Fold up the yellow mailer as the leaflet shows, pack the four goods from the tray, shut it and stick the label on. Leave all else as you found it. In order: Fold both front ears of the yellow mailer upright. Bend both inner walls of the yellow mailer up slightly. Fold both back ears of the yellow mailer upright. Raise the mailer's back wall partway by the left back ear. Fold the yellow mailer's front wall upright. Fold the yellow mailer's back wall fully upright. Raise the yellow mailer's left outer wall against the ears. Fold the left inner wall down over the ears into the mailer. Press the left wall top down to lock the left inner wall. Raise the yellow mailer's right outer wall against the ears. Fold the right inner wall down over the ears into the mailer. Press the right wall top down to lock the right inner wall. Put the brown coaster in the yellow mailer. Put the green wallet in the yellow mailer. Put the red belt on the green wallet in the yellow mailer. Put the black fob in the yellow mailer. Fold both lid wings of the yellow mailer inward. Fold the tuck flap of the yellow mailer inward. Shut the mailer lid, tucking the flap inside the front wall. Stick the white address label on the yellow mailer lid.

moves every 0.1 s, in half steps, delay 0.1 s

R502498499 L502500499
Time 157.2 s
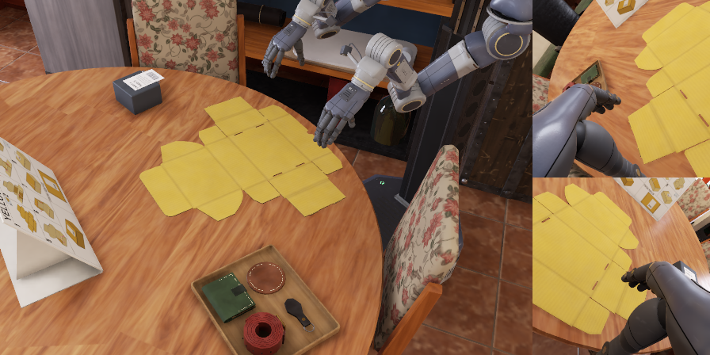C543 R522718607500600500419500442096t515488623i521606624m504606625r487607622l472604602e557716681 L551713521500600500581500558096t515512623i521394624m504394625r487393622l472396602e609717574

R502494499 L502494499
R502482501e500482500 L504482501e500482500
R504466501e502466501 L504464501e502466501
R504452501e496454499 L502452501e498454499
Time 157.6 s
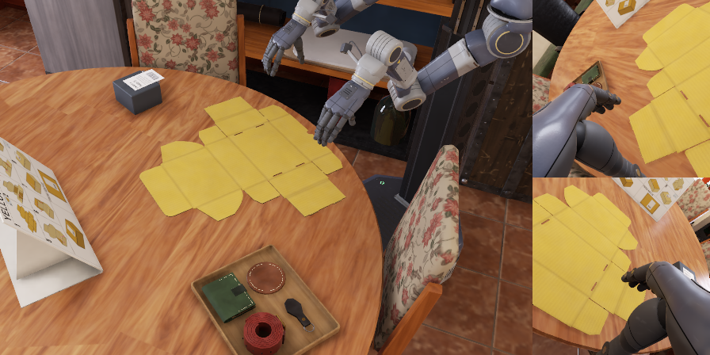C543 R521715607500600500419500442096t515488623i521606624m504606625r487607622l472604602e557715681 L551710521500600500581500558096t515512623i521394624m504394625r487393622l472396602e608716573

R504446499e490452497 L502448499e492452498
R502450499e492454498 L502452499e494454498
R502458499e498458499 L502458499e498458499
R502460501e500460500 L504460501e500460500
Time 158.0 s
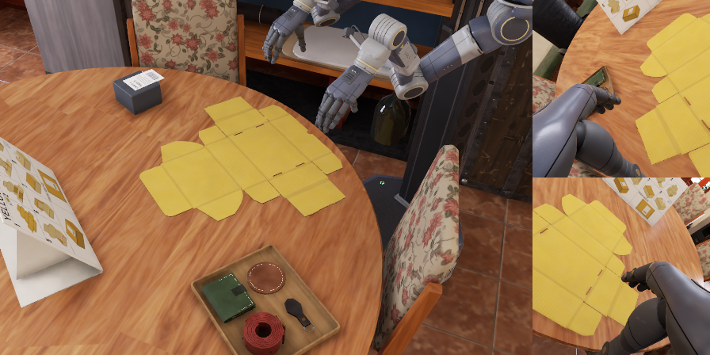C543 R522705607500600500419500442096t515488623i521606624m504606625r487607622l472604602e556705680 L551700521500600500581500558096t515512623i521394624m504394625r487393622l472396602e608705573

R502460501e501462498 L504460501e501462498
R502464501e504464499 L504466501e504464499
R502478499e512474501 L502480499e508474500
hold
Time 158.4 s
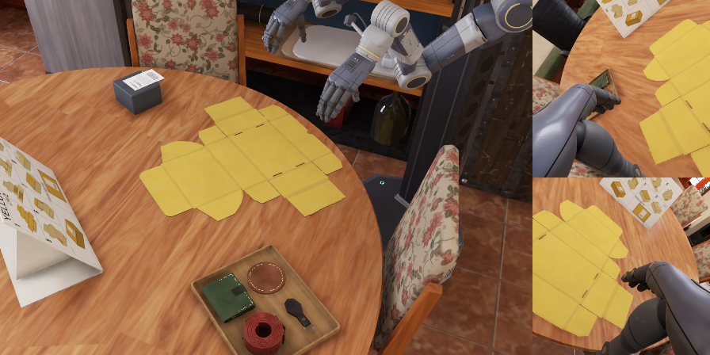C543 R521697607500600500419500442096t515488623i521606624m504606625r487607622l472604602e556696680 L551692521500600500581500558096t515512623i521394624m504394625r487393622l472396602e608697573

R504500499
hold
hold
hold
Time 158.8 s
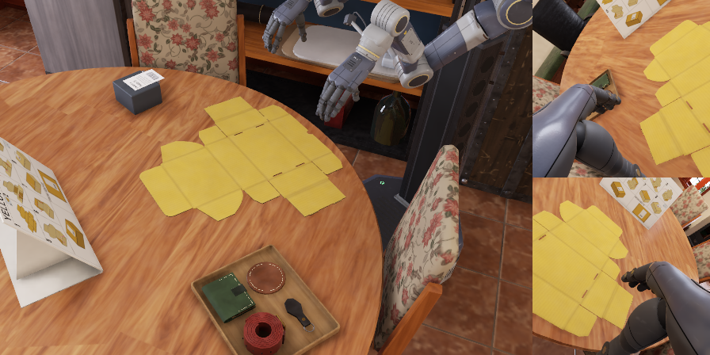C543 R521697607500600500419500442096t515488623i521606624m504606625r487607622l472604602e557695681 L550692521500600500581500558096t515512623i521394624m504394625r487393622l472396602e609696573

L504498499
L505500495500502500500
L508504488498506499500e502506484
L512508480496512499500e508512471
L517512476497518497500e513516462
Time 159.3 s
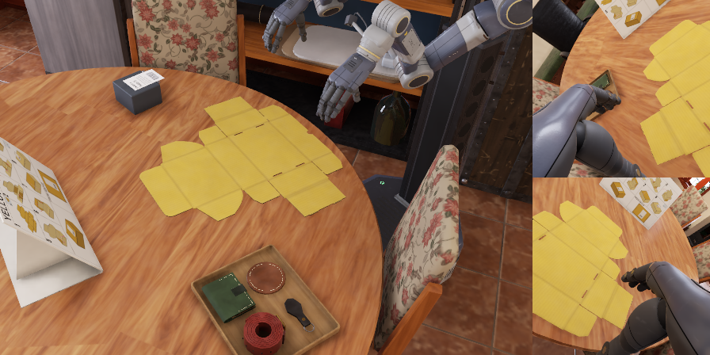C543 R522697607500600500419500442096t515488623i521606624m504606625r487607622l472604602e557695681 L551692520501600499583500556096t515512623i521394624m504394625r487393622l472396602e609696572

L521516471497522497500e517518455
L526522468497526497500e523522450
L532528468497530495500e532524447
L540532470497534495500e539526445
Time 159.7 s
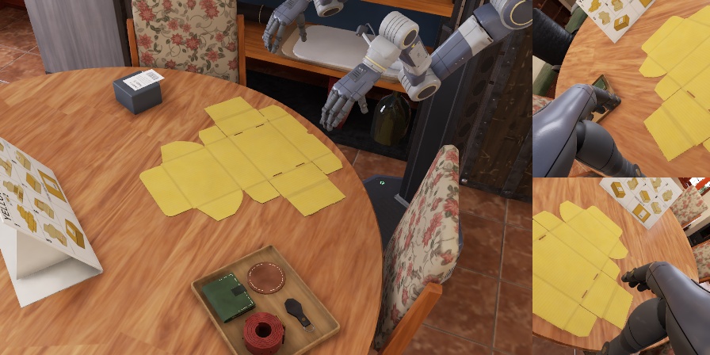C543 R522697607500600500419500442096t515488623i521606624m504606625r487607622l472604602e557695681 L555696514503600496591499542096t515512623i521394624m504394625r487393622l472396602e613701563

L548538472497538495500e548528447
L552542477499540496500e554528451
L556542485503542497500e558526458
L560542494504542499500e562524466
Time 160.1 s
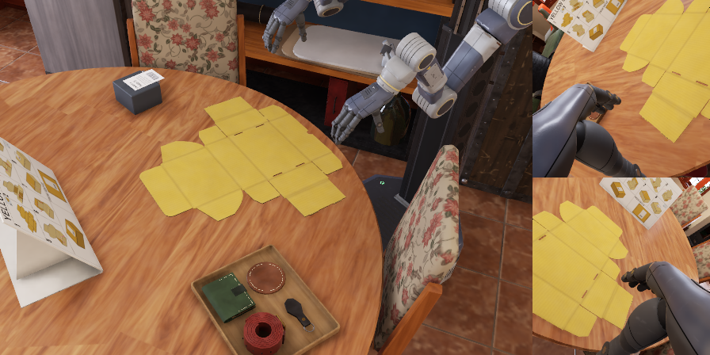C543 R522697607500600500419500442096t515488623i521606624m504606625r487607622l472604602e557695681 L564705508506600493599496516096t515512623i521394624m504394625r487393622l472396602e623707552

L562540503506542502500e565522475
L560538509509542507500e563520485
L556532516510538509500e558518494
L550526521509534511500e552514498
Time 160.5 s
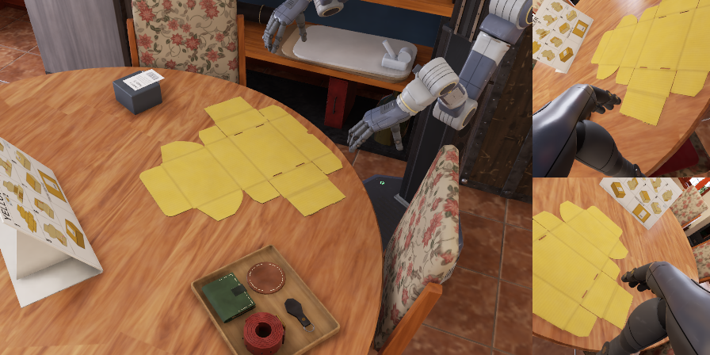C543 R522697607500600500419500442096t515488623i521606624m504606625r487607622l472604602e557695681 L577714508502600496599497483096t515512623i521394624m504394625r487393622l472396602e637712546

L545520525511532513500e546512505
L538514526510528515500e539510509
L531510523508522515500e533508509
L524506519507518512500e524504509
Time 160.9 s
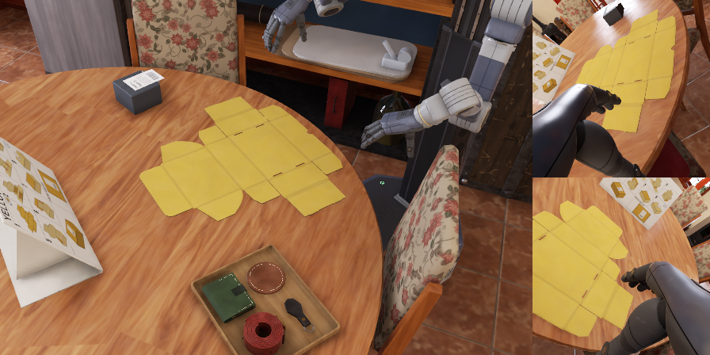C543 R522697607500600500419500442096t515488623i521606624m504606625r487607622l472604602e557695681 L586718513492600503591509460096t515512623i521394624m504394625r487393622l472396602e648715547

L518502516505512510500e517502507
L512500510503508505500
L507500506501504502500
hold
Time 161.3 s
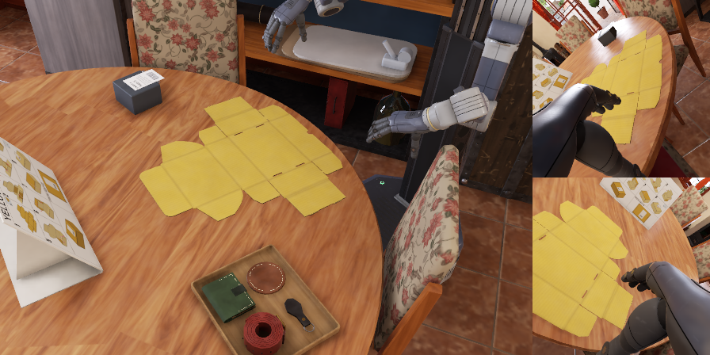C543 R522697607500600500419500442096t515488623i521606624m504606625r487607622l472604602e557695681 L590719517485599508586517452096t515512623i521394624m504394625r487393622l472396602e652715549

hold
hold
hold
hold
L504498501
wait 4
R501498496500496500500e500504492
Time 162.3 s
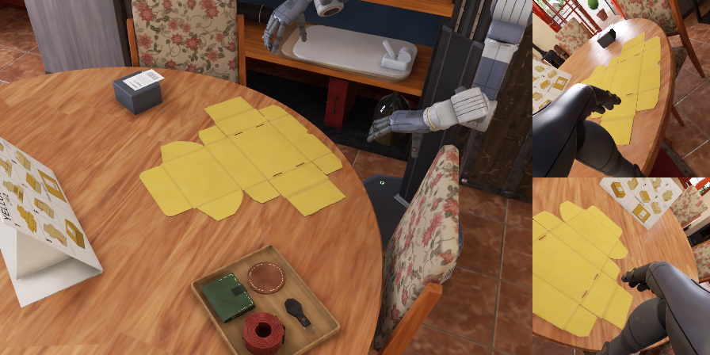C543 R522697607500600500419500442096t515488623i521606624m504606625r487607622l472604602e557695681 L590719517485598508586517451096t515512623i521394624m504394625r487393622l472396602e652716549

R499496487499490502500e501512482
R500498479498482501500e502518471
R499498473498476501500e507526462
R501502469496470501500e512530451
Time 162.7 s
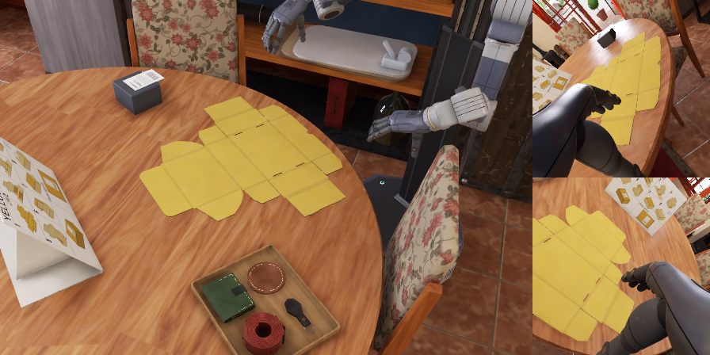C543 R521697604500600499423499436096t515488623i521606624m504606625r487607622l472604602e558697677 L590719517485599508586517451096t515512623i521394624m504394625r487393622l472396602e652716549

R502508465495464503500e520536445
R504514464495460503500e528538439
R507522462493458502500e537536438
R510536465493456502500e544536440
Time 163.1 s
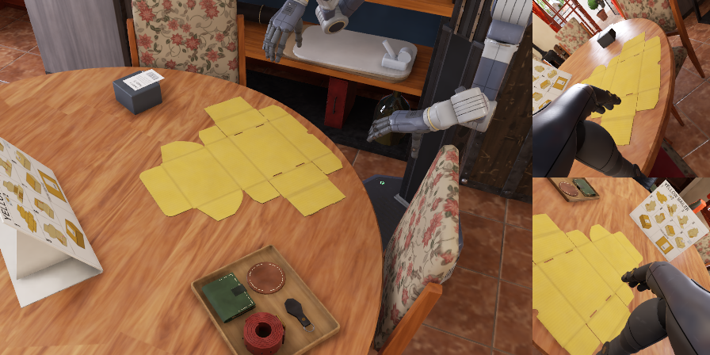C543 R521698596499600496442496418096t515488623i521606624m504606625r487607622l472604602e561705665 L590719517485599508586517451096t515512623i521394624m504394625r487393622l472396602e652716549

R517548470493456502500e551536444
R522558475493456502500e558532450
R526566481493456504500e564526458
R531572486493458504500e566522467
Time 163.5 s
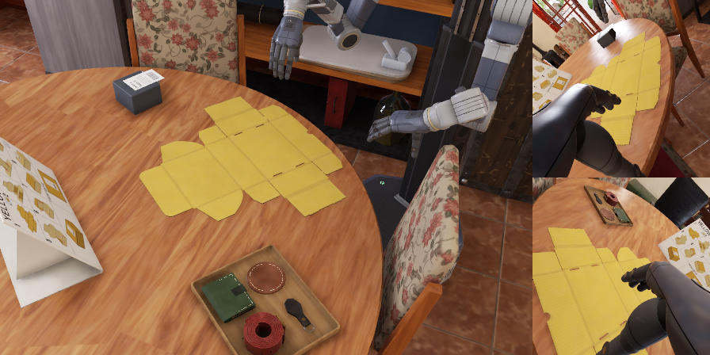C543 R524708589501600491472491404096t515488623i521606624m504606625r487607622l472604602e572712653 L590719517485599508586517451096t515512623i521394624m504394625r487393622l472396602e652716549

R536576491493462502500e563518474
R538576498493466502500e559514484
R538572505495470503500e554510493
R535562508495476503500e547506497
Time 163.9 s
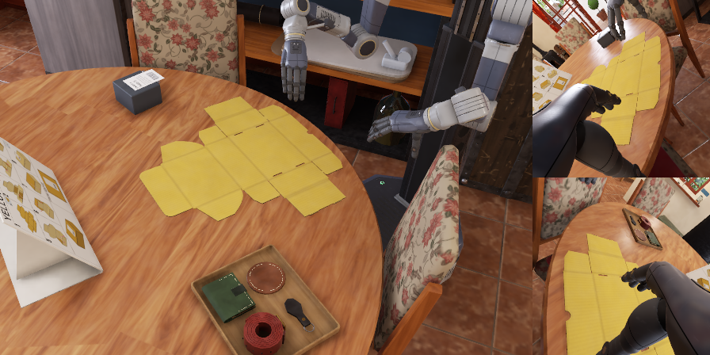C543 R531725586503599485501485401096t515488623i521606624m504606625r487607622l472604602e586716647 L590719517485598508586517451096t515512623i521394624m504394625r487393622l472396602e652716549

R531550509497480503500e535504500
R524538509498486501500e525502501
R517524507498492501500
R508510502500496500500
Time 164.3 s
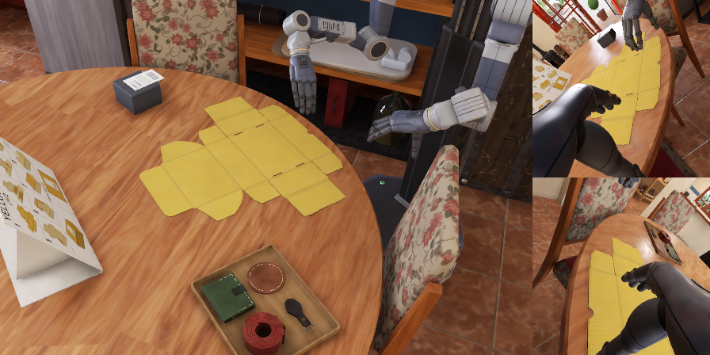C543 R538737588503599483516483403096t515488623i521606624m504606625r487607622l472604602e595717647 L590719517485598508586517451096t515512623i521394624m504394625r487393622l472396602e652716549

R504502501
hold
hold
hold
hold
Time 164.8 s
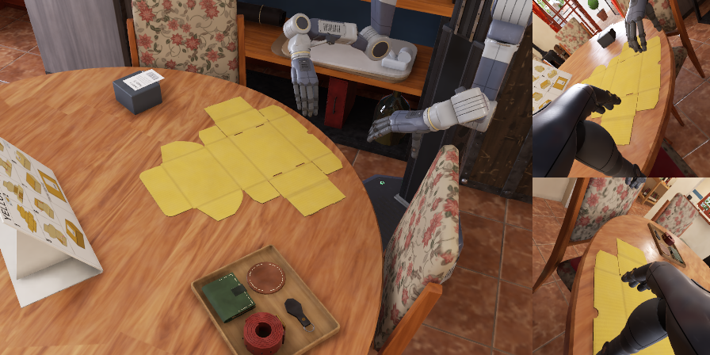C543 R539738588504599483518483403096t515488623i521606624m504606625r487607622l472604602e596717647 L590719517485598508586517451096t515512623i521394624m504394625r487393622l472396602e652716549

hold
R501498502
hold
R501498502
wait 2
R502498501 L502498501
R502488501e500490500 L502488501e501490498
R502476501e500476500 L502476501e501476498
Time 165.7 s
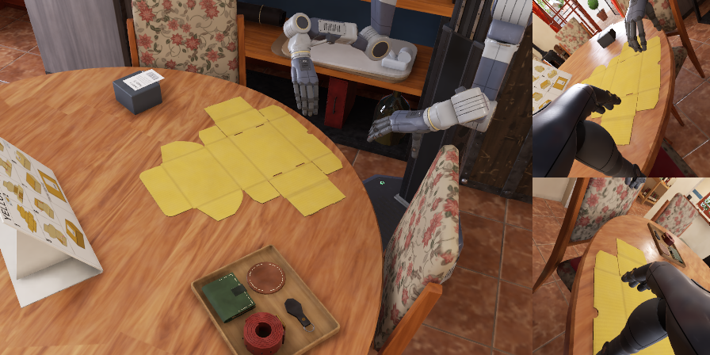C543 R539738588504599483518483403096t515488623i521606624m504606625r487607622l472604602e596717647 L590719517485598509586517451096t515512623i521394624m504394625r487393622l472396602e652716549

R499472502e500470500 L502472501e500470500
R501480502e500478500 L501480502e500478500
hold
hold
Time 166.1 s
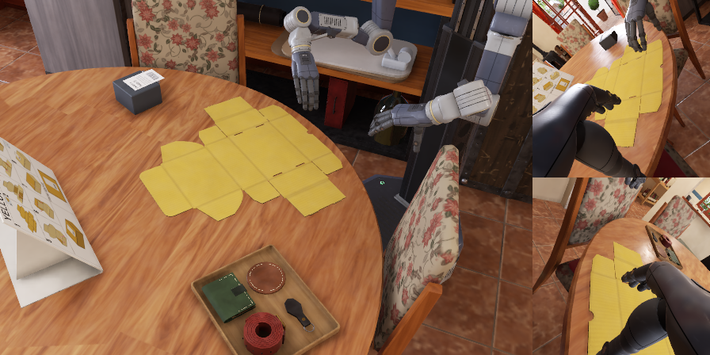C543 R539733588504599483518483403096t515488623i521606624m504606625r487607622l472604602e596712647 L590714517485598508586517451096t515512623i521394624m504394625r487393622l472396602e652710549

hold
hold
hold
B502498499
B508489498
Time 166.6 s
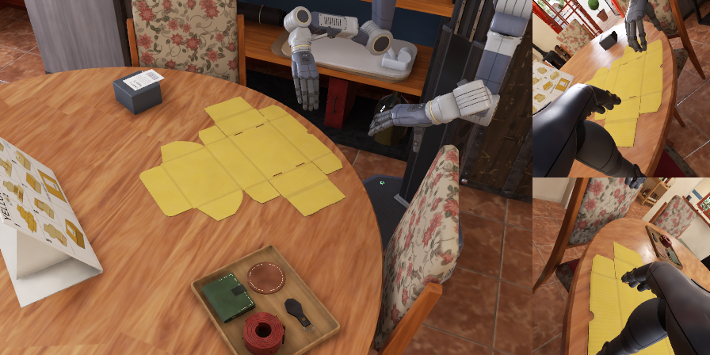C543 R539733588504599483518483403096t515488623i521606624m504606625r487607622l472604602e596712647 L590714517485598509586517451096t515512623i521394624m504394625r487393622l472396602e652710549

B517477495
L493500504 B526465493
R488504507498500499500 B531458491
R491504504 B534454490
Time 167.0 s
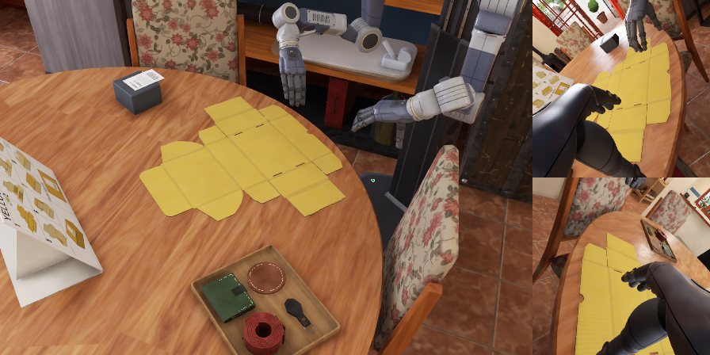C543 R526733594503599483516483403096t515488623i521606624m504606625r487607622l472604602e585712651 L576714522485598509585518450096t515512623i521394624m504394625r487393622l472396602e641710552

B533456490
B528462492
B521471494
B513483496
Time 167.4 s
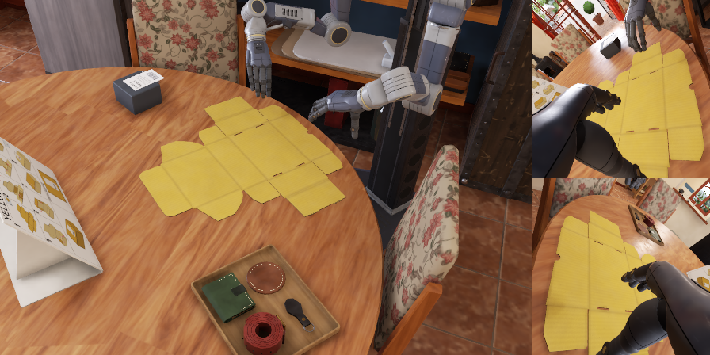C543 R502734605503598483514482403096t515488623i521606624m504606625r487607622l472604602e565712660 L550714532486599509584517448096t515512623i521394624m504394625r487393622l472396602e617710560

hold
hold
hold
hold
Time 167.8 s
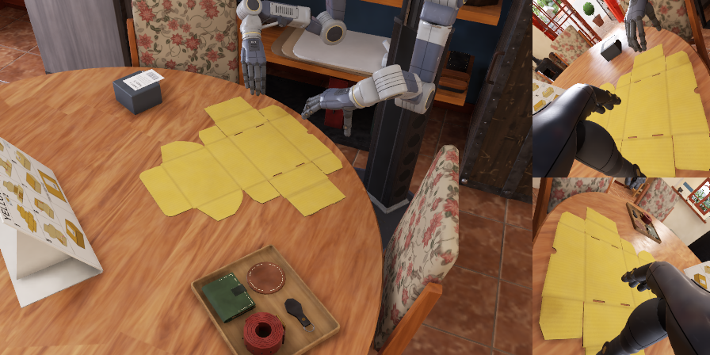C543 R500733606502598483513483402096t515488623i521606624m504606625r487607622l472604602e560712663 L548714532485598509583517447096t515512623i521394624m504394625r487393622l472396602e611711562

hold
hold
hold
hold
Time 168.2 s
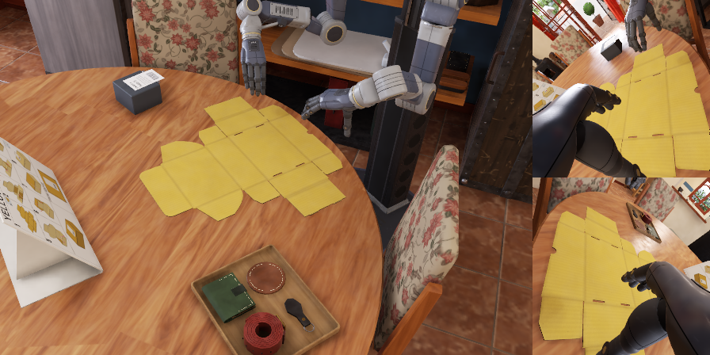C543 R500733606502598483513483402096t515488623i521606624m504606625r487607622l472604602e560712662 L547714532485599509583517447096t515512623i521394624m504394625r487393622l472396602e611710562

hold
hold
R502502501t500501500i500499500m500499500r500499500 L501504502t500499500i500501500m500501500r500501500
R501504502t500503501i500497501m500497500r500497500l500498501 L501510502t500497501i500503501m500503500r500503500l500502501
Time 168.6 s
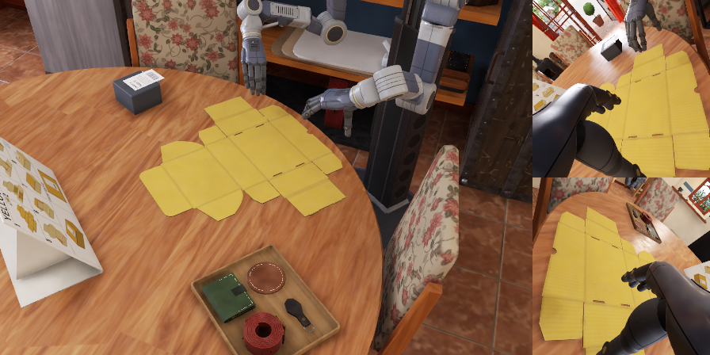C543 R500733606502598483513483402096t515488623i521606624m504606625r487607622l472604602e560712662 L547714532485598509583517447096t515512623i521394624m504394625r487393622l472396602e611710562

R501508502t500508502i500496501 L501516502t500492502i500504501r500503500
R503510503t500504501i500496501m500496500r500497500l500498501 L504522501t500496501i500504501m500504500r500504500l500502501
R503512503t500505501i500497501m500499500r500497500l500498501 L505526504t500495501i500503501m500501500r500503500l500502501
R503512503t500509501i500495501m500498500r500495500l500496502 L505526504t500491501i500505501m500502500r500505500l500504502
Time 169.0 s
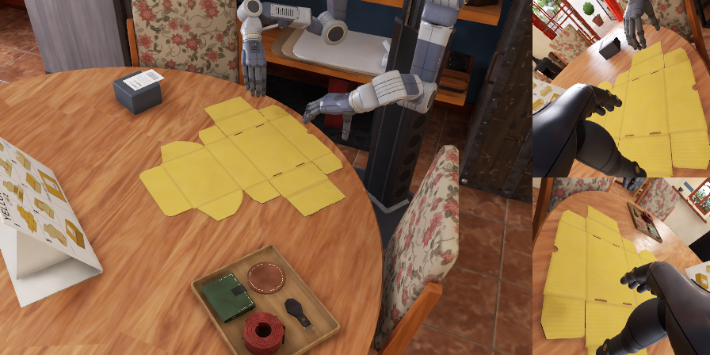C543 R500735607502598483513483402092t515494625i521601626m504603625r488603622l472602603e560712663 L548719533485598509583517447093t515506625i521399626m504398625r488397622l472398603e613711563

R506512502t500501500i500498500m500499500l500498501 L504528501t500499500i500502500m500501500l500502501
R506514502t500509502i500495501m500496501r500495500l500496502 L504528501t500491501i500505501m500504500r500505500l500504502
R503514503t500499499i500500499m500497500r500497500l500503499 L505528504t500501499i500500499l500497499
R503512503t500500499i500498499m500495500r500495500l500497502 L505528504t500499499i500502499m500505500r500505500l500503502
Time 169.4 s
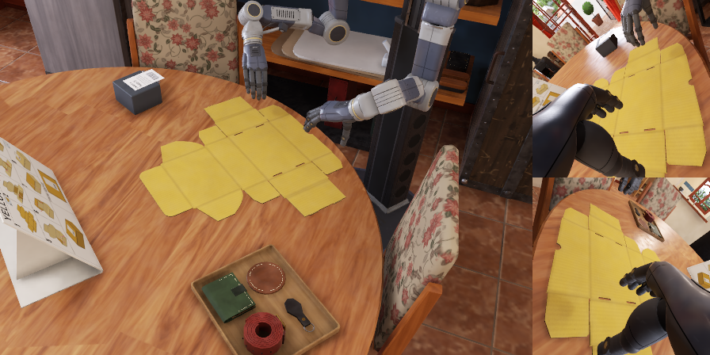C543 R501738607502598483513483402083t515500626i521597626m504600626r488597622l472598605e562712663 L548725533485598509583517447083t515499626i521403626m504400625r488403622l472402605e615711567

R503512503r500496500l501495502 L503526503t500501499m500505500l501505502
R503512503t500501499i500497500m500495500r500495500l501493503 L503526503t500497500i500503500m500505500r500505500l501507503
R503512503t500503500i500495500m500495500r500496500l500498501 L503528503t500496500i500505500m500505500r500504500l500502501
R506512502t500504500i500495500m500495500r500495500l500495502 L506528502t500496500i500505500m500505500r500505500l500505502
